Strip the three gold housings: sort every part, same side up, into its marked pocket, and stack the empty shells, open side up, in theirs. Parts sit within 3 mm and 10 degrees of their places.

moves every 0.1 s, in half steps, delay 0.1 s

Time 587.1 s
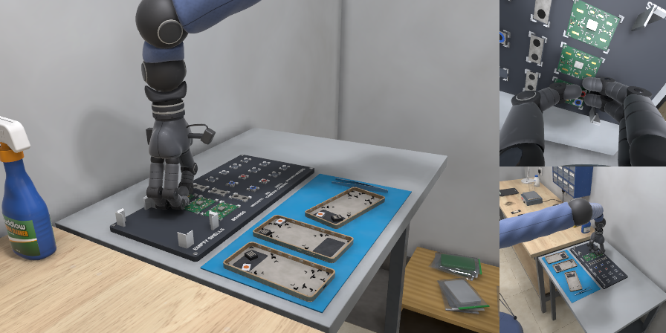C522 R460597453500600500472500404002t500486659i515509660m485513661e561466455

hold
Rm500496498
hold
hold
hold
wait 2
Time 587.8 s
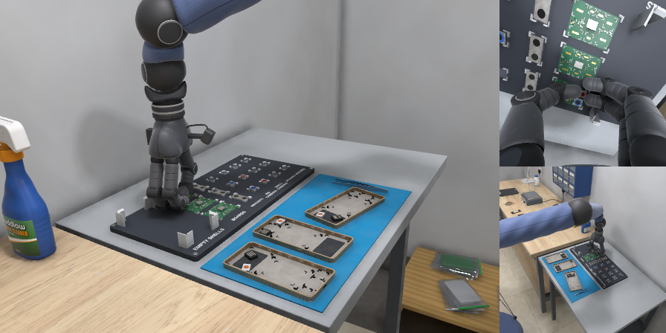C522 R460597453500600500472500404002t500487659i515509659m485514661e561466455

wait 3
R501494497
R502486499
R503470501
R507456510e506476499
R522456536e521474512
R538466564e535486527
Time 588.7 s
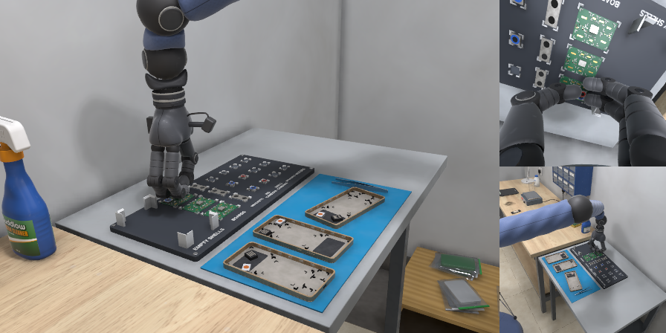C522 R461591456500600500472500404002t500487659i515509659m485514661e563462455

R549482583e546514544
R552494593500498500500e548524548
R554500594e543514539
R553500590e539516534
R547510579e537534535
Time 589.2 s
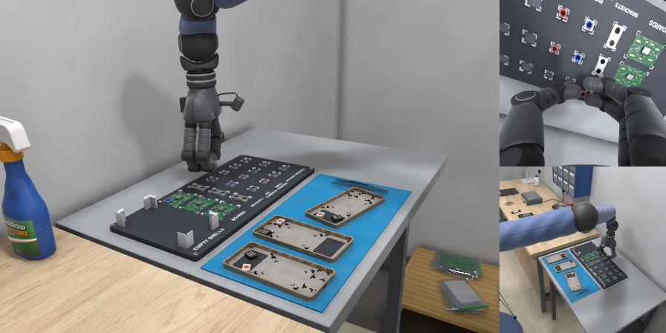C522 R475588480500600500473500404002t500487659i515509659m485514661e576461466

R539524568e526546530
R525528543
R513526518
R504512503
hold
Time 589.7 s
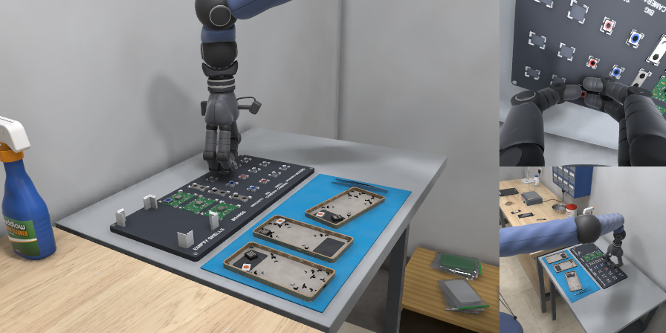C522 R482595493500600500473500404002t500487659i515509659m485514661e584468473

hold
hold
R501504497500506500500
R502508499500512500500
R502510499500510500500
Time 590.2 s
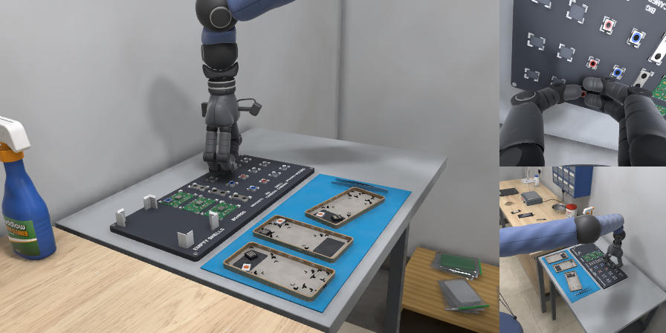C522 R482595493500600500470500405002t500487659i515509659m485514661e584469473

R501506497t500502499m500497498
R501502497t500501500m500499500
R501498497t500499500i500501500m500501500
Rt500498500i500503500m500502500
Rt500497500m500503500
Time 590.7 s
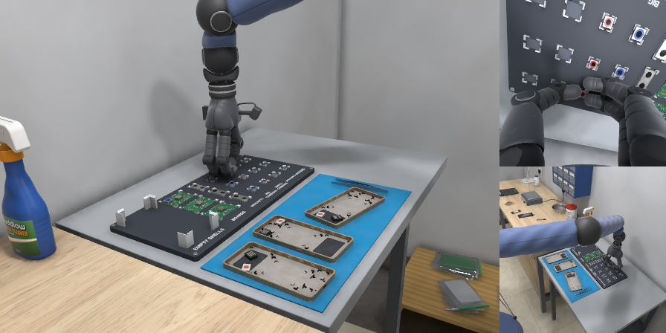C522 R482597493500600500467500405003t500486659i515510659m485514661e584470474

hold
hold
hold
R499484494500504500500t500498500i500502500m500503500
R498470492500510500500
R490454485502532499500i500503501m500501500
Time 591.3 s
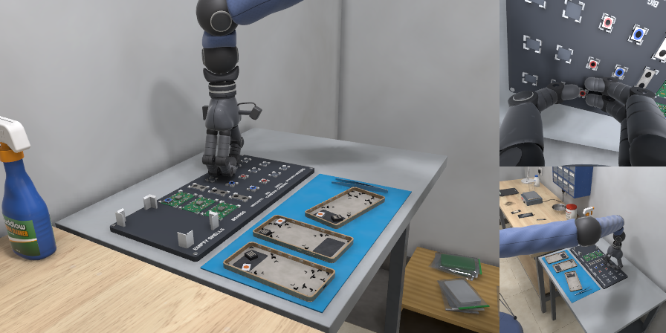C522 R482596493500600500466500406009t500483659i515512659m485517661e584470474

R482448473502556499500i500503501m500499500
R473464462500570500500e479510488
R470486457500574500500
R469496455501576497500
R471498459501576497500e464514477
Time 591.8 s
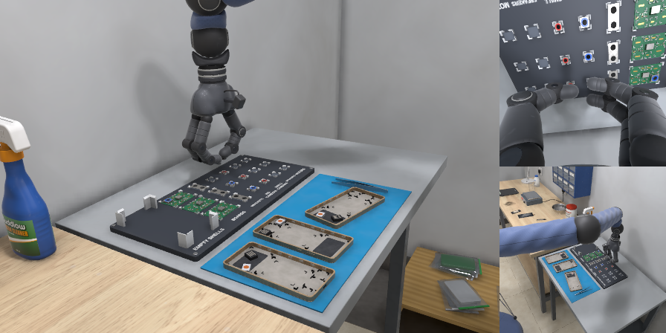C522 R477587486499600500425500434012t500482659i515516660m485517661e582470472

R471498459500576500500e467508478
R474494459500574500500e470506479
R474496459500576500500e466506476
R471498459502576499500e465510475
R470498457502576499500e465508473
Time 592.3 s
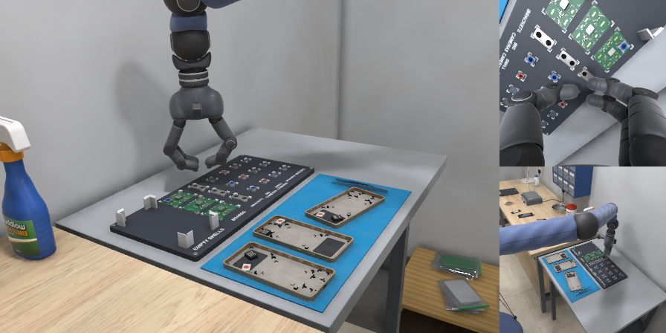C522 R469587475500600500400500499012t500482659i515516660m485517661e574471467

R469498455500574500500e465508473
R467500454501574502500e461508470
R467508451503570501500e461518470
R475514463502552499500e472526478
R488520479500530500500
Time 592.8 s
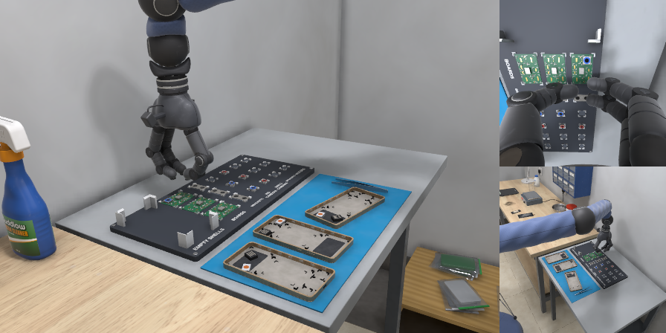C522 R460588464500600500423500564012t500482659i515516660m485517661e566472460

R497514493500514500500
hold
hold
hold
R493504490
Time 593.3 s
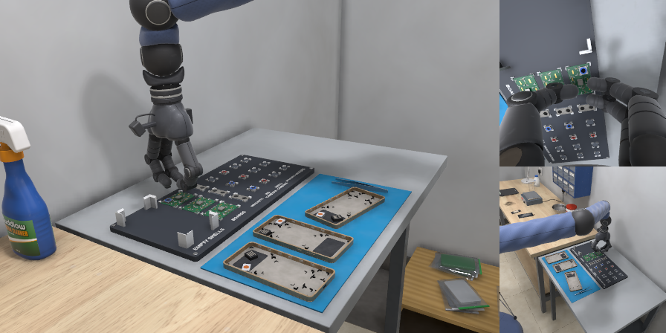C522 R459592462501600500433500574012t500482659i515516660m485517661e564475459

R486512485
R484516481
R486516485
R492514488
R497512495
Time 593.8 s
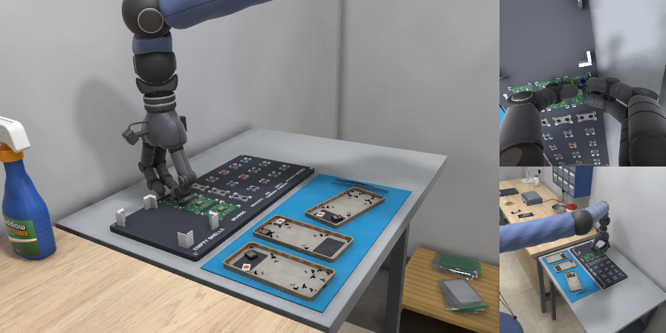C522 R455595459501600500432501574012t500482659i515516660m485517661e560478457

R501506497
hold
Rt500505499i500496500m500495499
R500498496t500506499i500495500m500494499
Rt500505500i500495500
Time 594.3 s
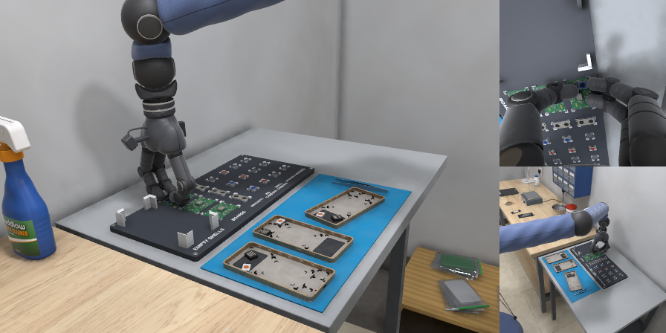C522 R455597458501600500432500574011t500483659i515516660m485516660e560480456

Rt500499500i500500499m500495500
Rm500496500
Rm500496500
Rt500503499i500497500m500501500
Ri500497499m500501499
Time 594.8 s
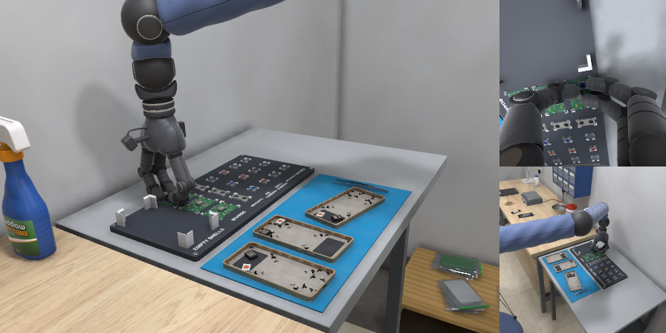C522 R455597458501600500432500574005t500484659i515514660m485509660e560480456

hold
Ri500496499
Rt500503498
hold
hold
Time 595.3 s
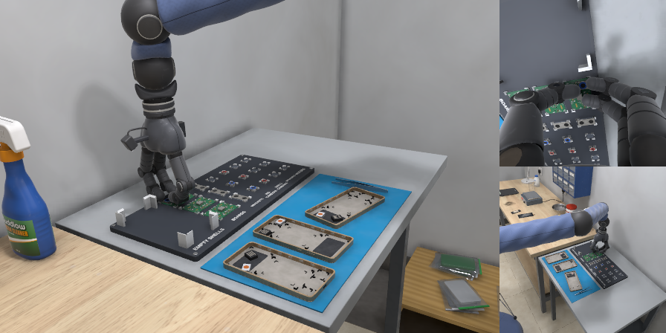C522 R455597458500600500432500574005t500484659i515514660m485509659e560480456

R501494497
R501490497
R502480499
R504468505
R515456517e512476507
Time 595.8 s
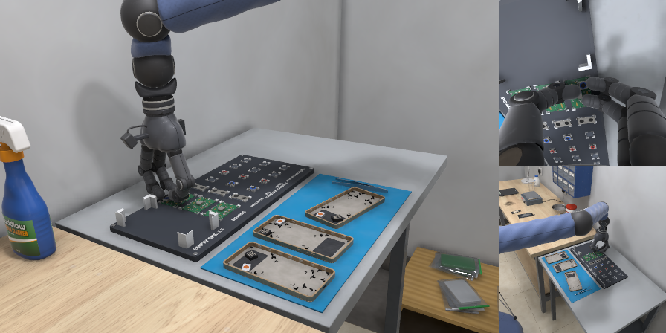C522 R455595458501600500432500574005t500485659i515515661m485509659e560479457

R527454533e524472517
R541468553e536484529
R551490569e542500535
R556500575e544502536
R555502571e543500533
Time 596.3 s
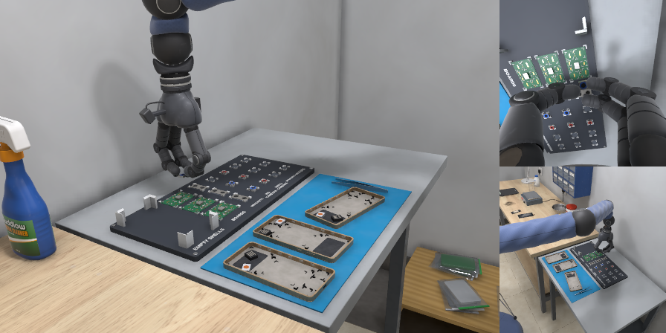C522 R464588470500600500432500574005t500485659i515515661m485509659e569473464

R547514560
R533526542
R520530524t500502499i500495497
R510522511
R504510503
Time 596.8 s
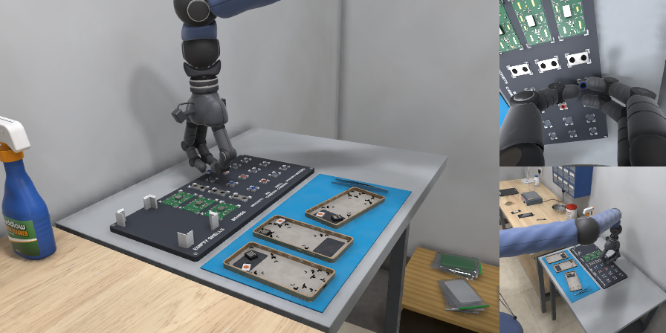C522 R474593485500600500432500574005t500485659i515515661m485510659e578475471

hold
hold
hold
R501502497
R503508496
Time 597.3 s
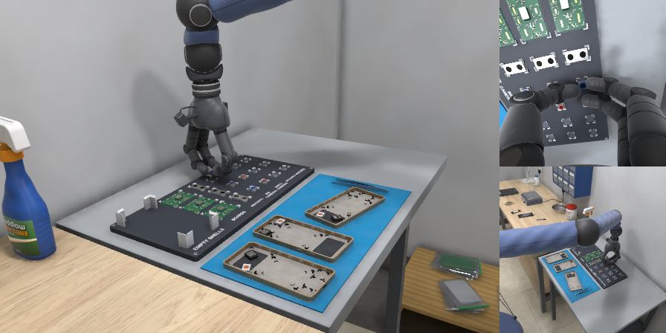C522 R475595485500600500432500574005t500484659i515514661m485510659e579476471

R503510496
R501508497t500502499i500496498
Rt500501500i500499499
R500498496t500499500i500501500m500501500
Rt500498500i500503500m500503500
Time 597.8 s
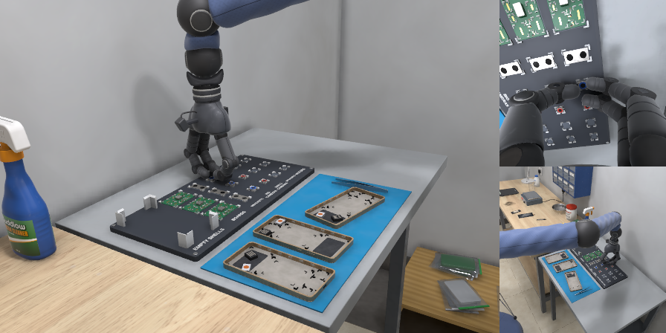C522 R475597485501600500432500574005t500484659i515514660m485510659e578478471

Rt500496500i500504500m500504500
Rt500497500m500503500
hold
Ri500499500m500501500
Rm500503501
Rt500501500
hold
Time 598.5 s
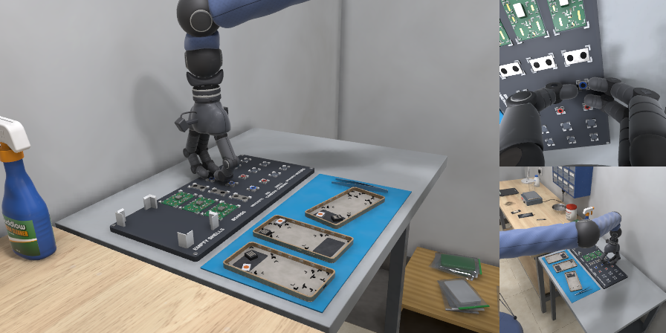C522 R475597485501600500432500574012t500481659i515517660m485514659e578478471

hold
R501486497
R501472493500496500500
R506454479498486501500
R509448463498474501500e508460498
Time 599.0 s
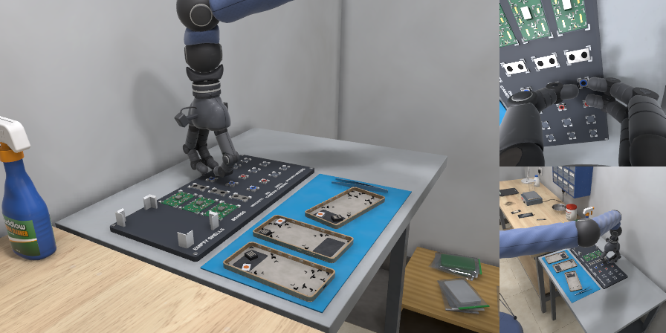C522 R475593485500600500431500572012t500482659i515517660m485516660e579476472

R512460434498462501500
R518482409497452499500
R522496403497444499500
R521498401497438499500
R521498401496434497500e489474486
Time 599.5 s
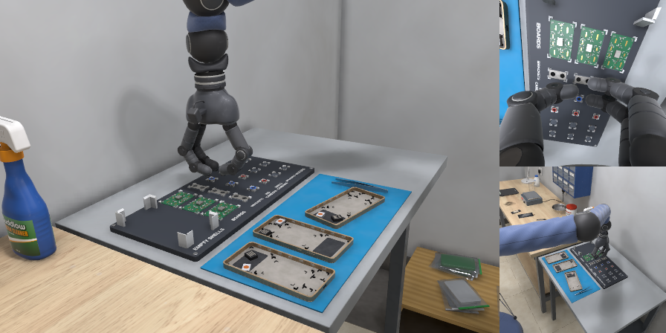C522 R480587464500600499407500537012t500482659i515517660m485516660e583466472

R520498404496432497500e481472480
R519496402496432497500e479476479
R519496402496432497500e475480476
R520496404496434497500e474478475
R522498403496434497500e471482472
